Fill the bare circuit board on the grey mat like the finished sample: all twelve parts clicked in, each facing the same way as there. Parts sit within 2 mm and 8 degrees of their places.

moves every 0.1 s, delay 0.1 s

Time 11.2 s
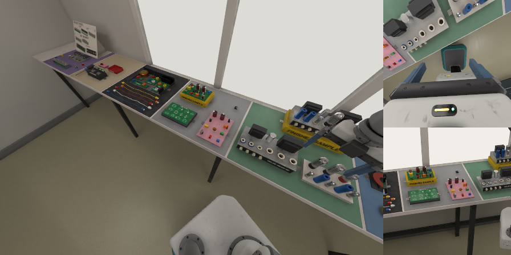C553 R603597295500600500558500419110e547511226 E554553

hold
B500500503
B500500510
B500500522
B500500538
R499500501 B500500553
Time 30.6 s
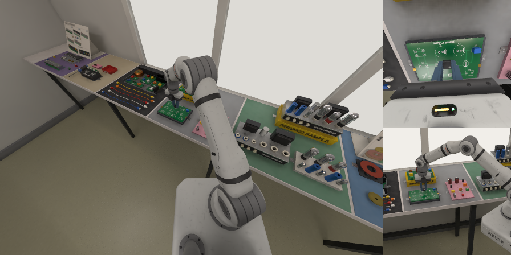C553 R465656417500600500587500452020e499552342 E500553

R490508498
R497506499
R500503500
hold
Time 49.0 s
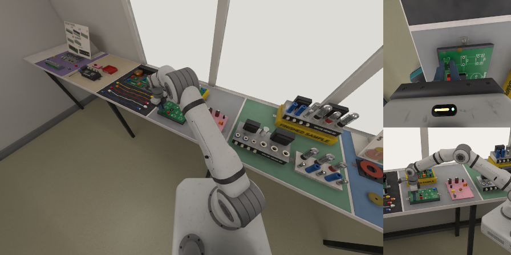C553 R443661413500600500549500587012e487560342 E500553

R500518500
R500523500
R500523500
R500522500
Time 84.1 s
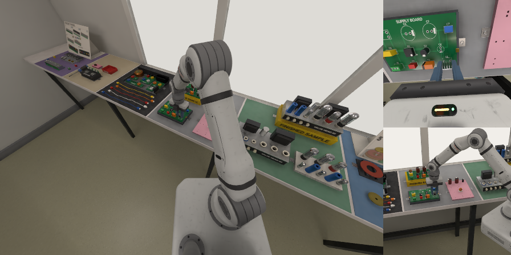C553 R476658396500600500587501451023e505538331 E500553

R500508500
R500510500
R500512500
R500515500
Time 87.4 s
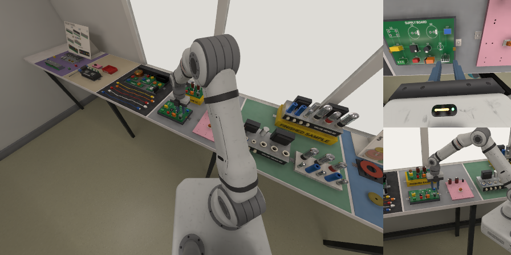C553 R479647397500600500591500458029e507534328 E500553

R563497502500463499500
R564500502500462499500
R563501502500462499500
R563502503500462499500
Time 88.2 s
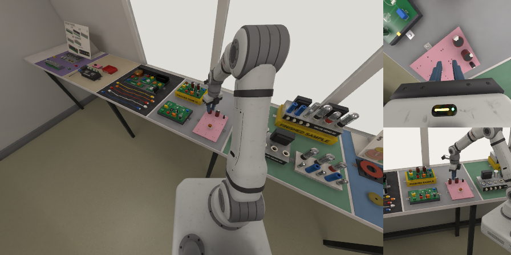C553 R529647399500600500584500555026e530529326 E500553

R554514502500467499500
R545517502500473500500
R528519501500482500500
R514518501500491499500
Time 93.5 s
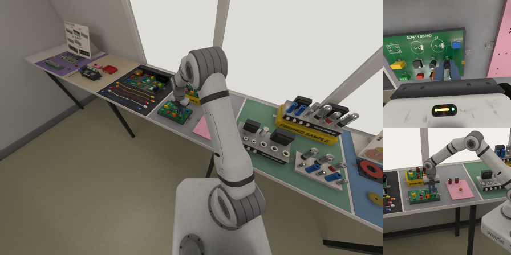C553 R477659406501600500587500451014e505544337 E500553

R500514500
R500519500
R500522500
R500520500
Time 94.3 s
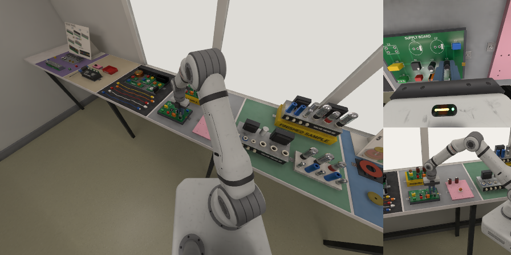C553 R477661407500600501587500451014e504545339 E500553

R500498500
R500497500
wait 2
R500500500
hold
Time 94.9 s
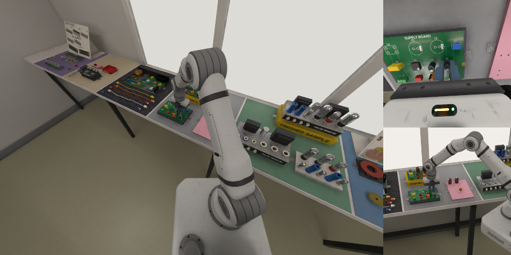C553 R477661406500600500587500451014e505544338 E500553

hold
hold
R500500500500500500510
R500500500500500500506
hold
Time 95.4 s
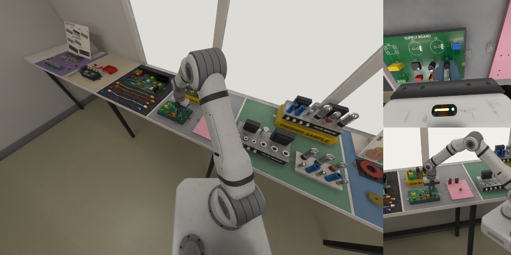C553 R477661406500600500587500451017e504544338 E500553

R500500499
R500496499
R500486499
R501474500
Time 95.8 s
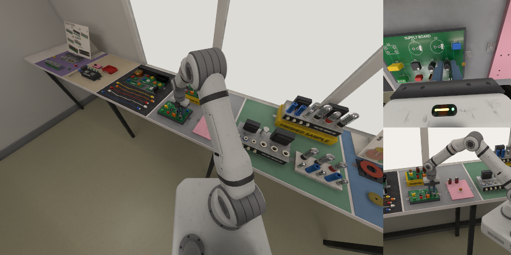C553 R477661406500600500587500451020e505544338 E500553

R503461500
R513459500
R534471500
R554487499500500500519
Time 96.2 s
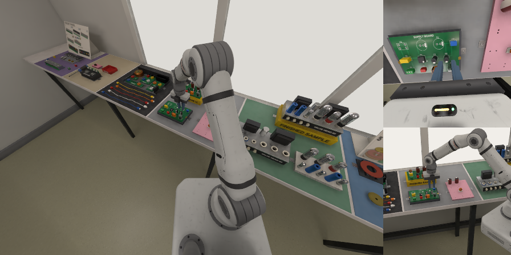C553 R479647406500600500587500452020e508538333 E500553

R564497500
R564500500
R563502500
R563504500
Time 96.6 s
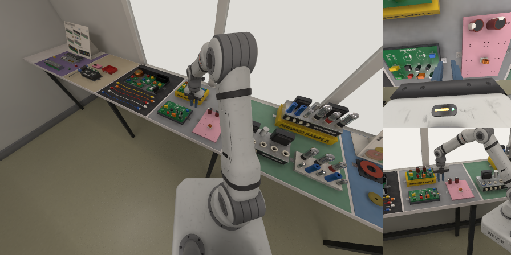C553 R502644406500600500587500452020e519533330 E500553

R563506500
R561508500
R555510500
R544514500500501499500
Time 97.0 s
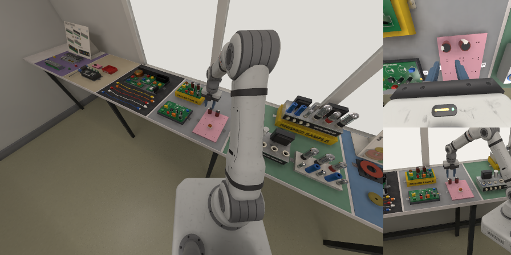C553 R527646406500600500587501452039e530532331 E500553

R527516500
R513516500
R504512500500500500500
R501507499
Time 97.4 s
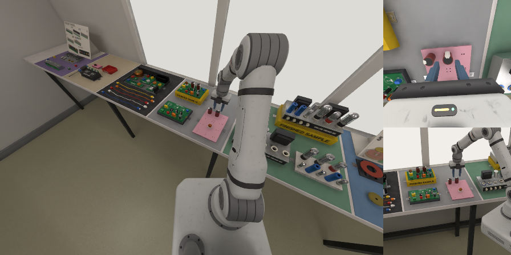C553 R540652406500600500587500451039e536535333 E500553

hold
R500500500
hold
R500500500
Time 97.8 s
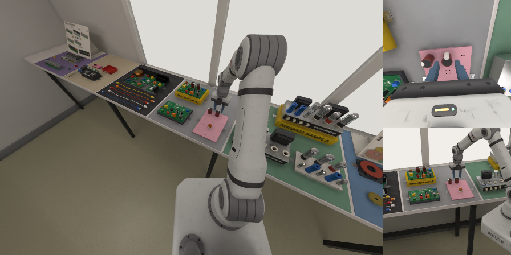C553 R540654406500600500587500451039e536535334 E500553

hold
hold
hold
R500507500
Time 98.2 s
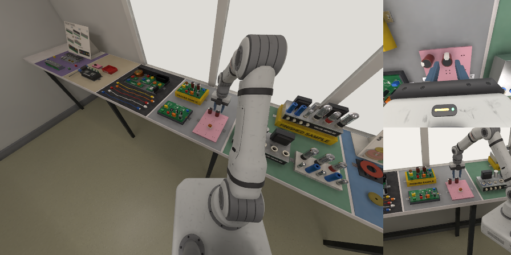C553 R540654406500600500587500451039e536536334 E500553

R500514500500501500500
R500519500
R500517500
R500513500
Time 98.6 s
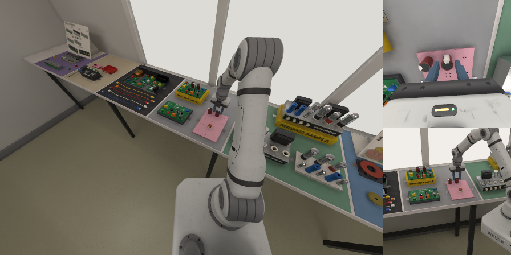C553 R540660406500600500587500450039e536538336 E500553

R500507500500500500461
R500503500
hold
hold
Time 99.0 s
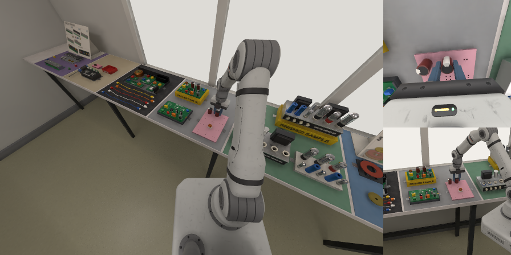C553 R540662406500600500587500450029e536539338 E500553

R500498500
R500490500
R498480500500501500500
R491469501500507500500
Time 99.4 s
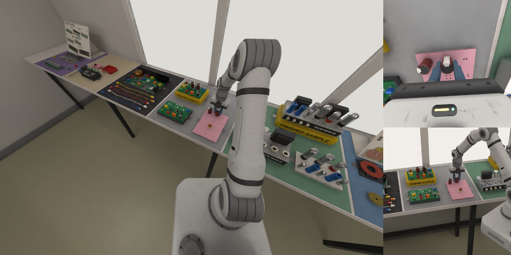C553 R540660406500600500587500450028e536539338 E500553

R480465503500514500500
R465473506500525500500
R452485509500534500500
R445494511500539500500
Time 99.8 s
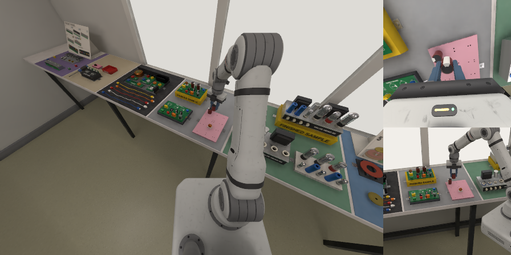C553 R530649408500600500572500430028e532534333 E500553

R444497511500540500500
R445499510500540501500
R445500510501541501500
R445502510501541501500
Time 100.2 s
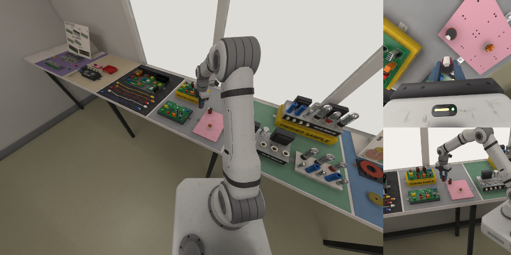C553 R508648412500600499525499403028e522537335 E500553

R445503510501540500500
R447507510500539500500
R451510510500536500500
R464514507500527501500
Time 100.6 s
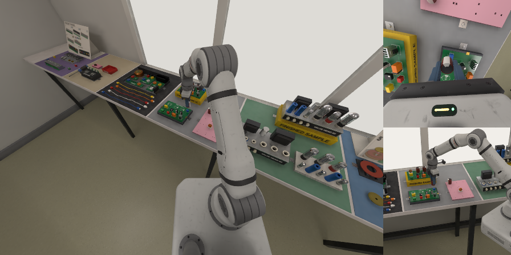C553 R486650416501600500470500404028e511543339 E500553

R478515504501517501500
R491513501
R497508501
R500504500500500500500
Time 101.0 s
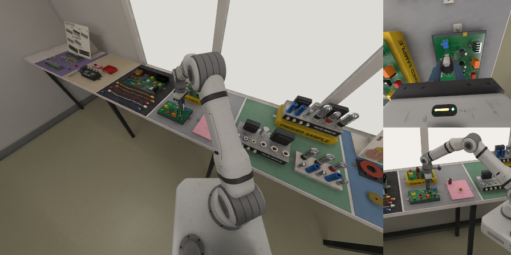C553 R478655417500600500451500413028e506548342 E500553

R501501500
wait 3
R501501500
R501504500500501500500
R500506500
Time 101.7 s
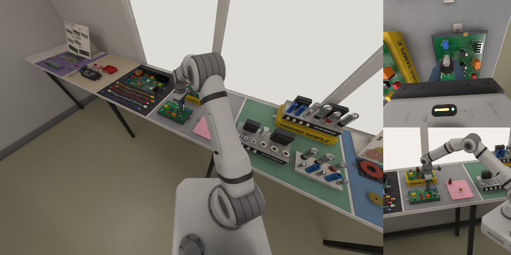C553 R478656418500600500451500413028e506549342 E500553

R500508500
R500510500
R500515500
R500520500
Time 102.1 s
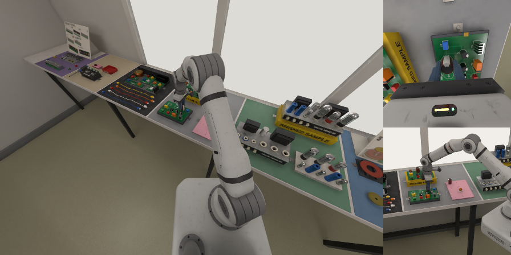C553 R478658418500600500450500413028e505550344 E500553

R500524500
R500524500
R501520500
R501511499
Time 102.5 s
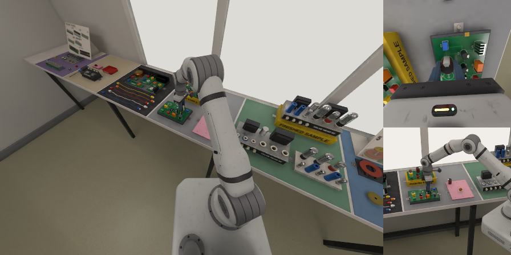C553 R478659419500600501450500413028e505551345 E500553

R501503499
R501500499
R501498499
hold
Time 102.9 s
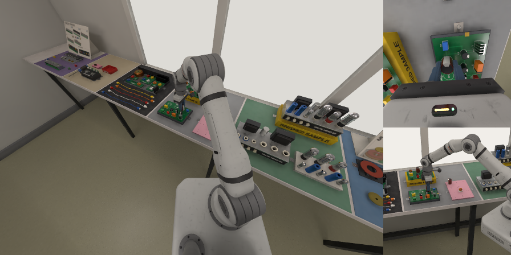C553 R478659418500600501450500413028e505550343 E500553

hold
hold
R500499499500500500500
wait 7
R500499500500500500510
R500499500500500500506
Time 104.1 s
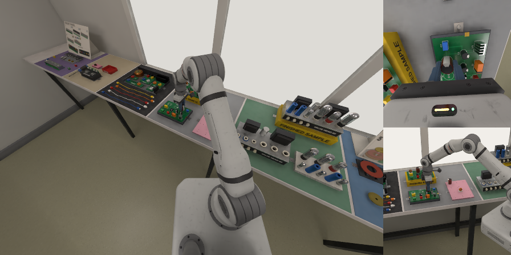C553 R478659417500600501450500413028e505550343 E500553

hold
hold
R500498499
R500489499
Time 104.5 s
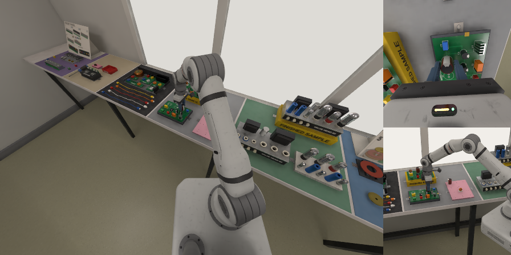C553 R478659418500600501450500413034e505550343 E500553

R501476499499500500500
R501459500
R507453500
R528464497
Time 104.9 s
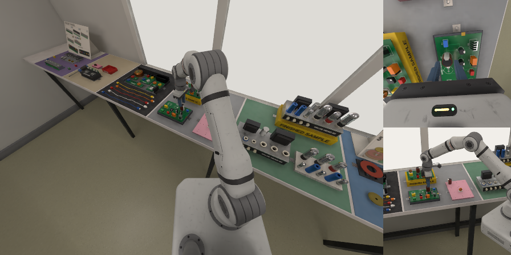C553 R478648417500600500450500413034e506547341 E500553

R551483494500500499505
R565497493
R566503493500499500500
R565507493
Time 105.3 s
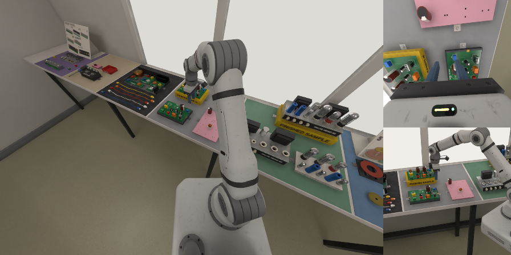C553 R498641415500600500450500413039e515539336 E500553

R563511494
R556517494
R546521495
R529522497
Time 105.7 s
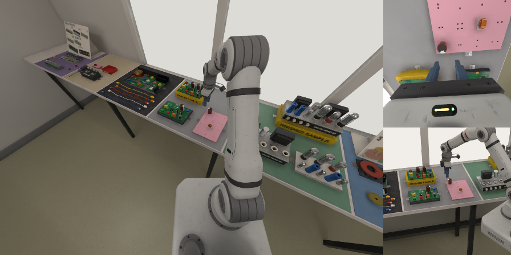C553 R522646413499600500451500413039e527536335 E500553

R514521499
R504516500
R500509499
R500503499
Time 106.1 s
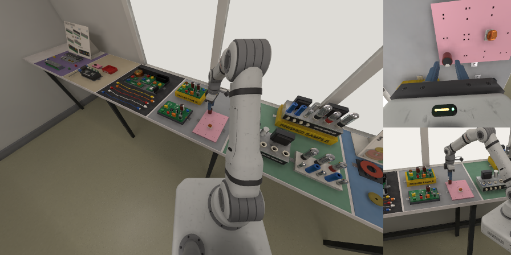C553 R528654412500600500451500413039e530539338 E500553

hold
hold
R500500500
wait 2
R500507500
R500514500500499500500
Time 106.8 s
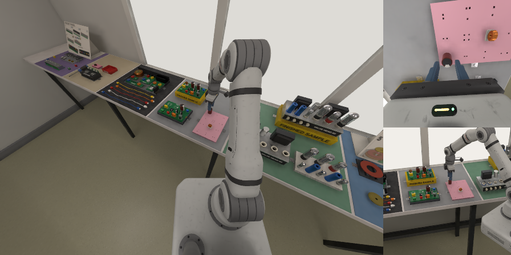C553 R528654412500600500451500413039e530539338 E500553

R500519500
R500517500
R500513500
R500507500500500500461
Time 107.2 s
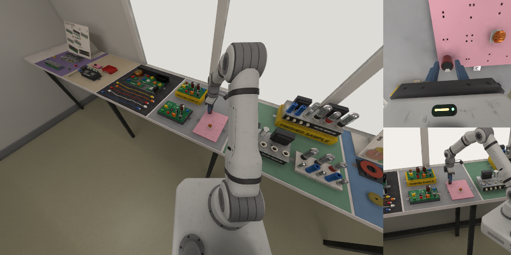C553 R528661412500600500452500412039e530542341 E500553

hold
R500500500
hold
R500499500
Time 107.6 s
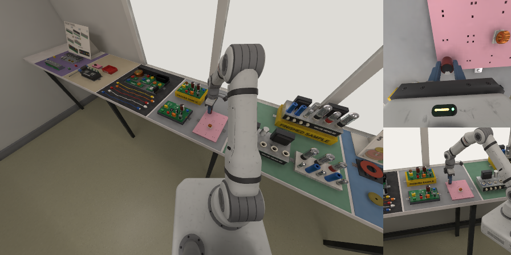C553 R528662412500600500452500412028e530543342 E500553

R500492500
R498484500500497500500
R492473501500488500500
R485468502500478500500
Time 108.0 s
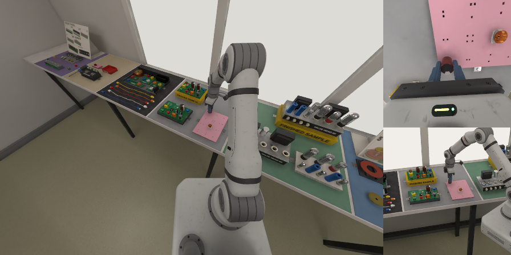C553 R528660412500600500453500412028e530542340 E500553

R478470504500469500500
R475477504500464500500
R474484505500462500500
R474487505500462500500
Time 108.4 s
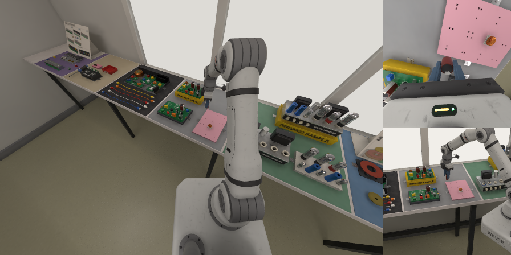C553 R520649414500600500490500401028e527538337 E500553

R474490505500462500500
R474492504500462500500
R475494505500462500500
R474494505500461500500
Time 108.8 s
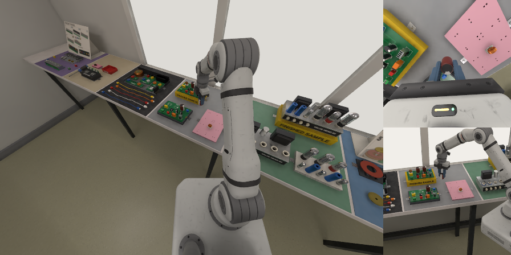C553 R510644416500600500541500409028e522538336 E500553

R474495505500461500500
R474497504500462500500
R475498504500462500500
R474498505500462500500
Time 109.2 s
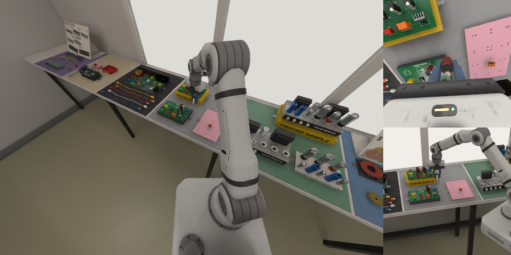C553 R499642418500600500582500443028e517540337 E500553

R474499505500462500500
R474500505500462500500
R475501505500462500500
R474501505500462500500
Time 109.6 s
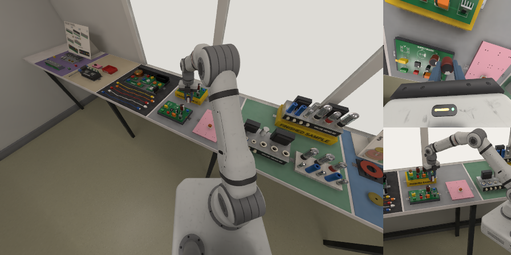C553 R489642420500600500600500492028e512543339 E500553

R474503504500462500500
R474504504500462500500
R474507504500462500500
R474509505500462500500
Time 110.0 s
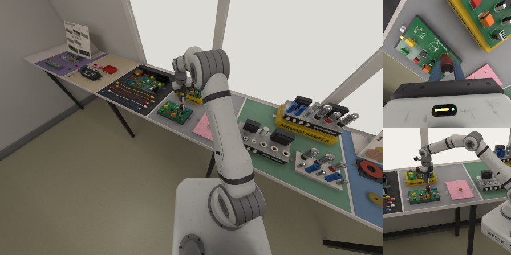C553 R478643422500600500590500543028e507547341 E500553

R475514505500462500500
R477518505500465500500
R485522503500477500500
R493522501501490500500
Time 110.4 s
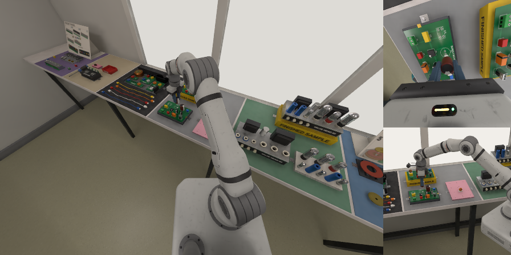C553 R468649424500600500557500582028e501554344 E500553

R499516500
R500509499
hold
R501501500
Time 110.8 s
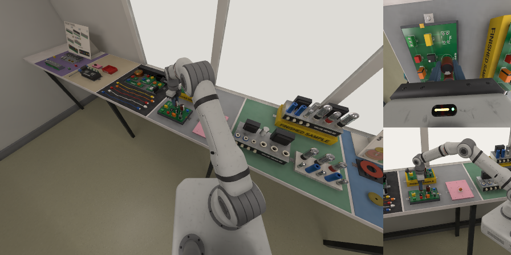C553 R467656424500600501549500587028e500557346 E500553

hold
hold
hold
R500501499
R500504499
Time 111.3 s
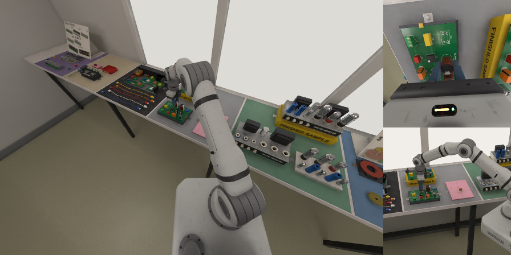C553 R467656424500600501549500587028e500557346 E500553

R500506500
R500508500
R500511500
R500516500
